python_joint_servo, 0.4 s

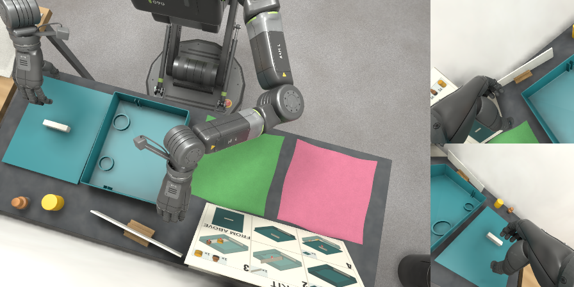R joints 80 72 -51 135 69 -90 57, 422 -271 157, -1 0 -100, 100 0 -1, 61, tips 15 9 124, 21 84 126, 4 85 125, -12 85 122, -27 91 108. L joints 82 28 -54 87 47 -88 39, 638 135 128, -1 0 -100, -99 10 1, 60, tips 15 -9 124, 21 -84 126, 4 -84 125, -12 -84 122, -27 -91 108. Torso joints 185. Base. Camera 685 261 982, -25 -5 -97, -23 97 0
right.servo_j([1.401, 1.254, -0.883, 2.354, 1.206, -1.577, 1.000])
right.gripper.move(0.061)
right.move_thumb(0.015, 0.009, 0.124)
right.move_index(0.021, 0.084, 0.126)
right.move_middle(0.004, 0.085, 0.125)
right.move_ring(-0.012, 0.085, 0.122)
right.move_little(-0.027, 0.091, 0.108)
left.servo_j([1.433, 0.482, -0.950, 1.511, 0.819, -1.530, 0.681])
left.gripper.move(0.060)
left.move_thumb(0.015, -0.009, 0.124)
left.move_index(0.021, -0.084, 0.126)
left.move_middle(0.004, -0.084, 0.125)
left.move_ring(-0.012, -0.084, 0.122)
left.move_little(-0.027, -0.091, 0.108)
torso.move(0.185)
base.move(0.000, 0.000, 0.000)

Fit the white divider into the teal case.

right.servo_j([1.347, 1.342, -0.874, 2.298, 1.212, -1.461, 0.892])
right.gripper.move(0.052)
right.move_thumb(0.015, 0.014, 0.125)
right.move_index(0.021, 0.080, 0.126)
right.move_middle(0.004, 0.080, 0.125)
right.move_ring(-0.012, 0.080, 0.122)
right.move_little(-0.027, 0.081, 0.109)
left.servo_j([1.512, 0.170, -0.987, 0.938, 0.796, -1.262, 0.428])
left.gripper.move(0.031)
left.move_thumb(0.015, -0.025, 0.124)
left.move_index(0.021, -0.071, 0.126)
left.move_middle(0.004, -0.072, 0.125)
left.move_ring(-0.012, -0.072, 0.122)
left.move_little(-0.027, -0.074, 0.109)
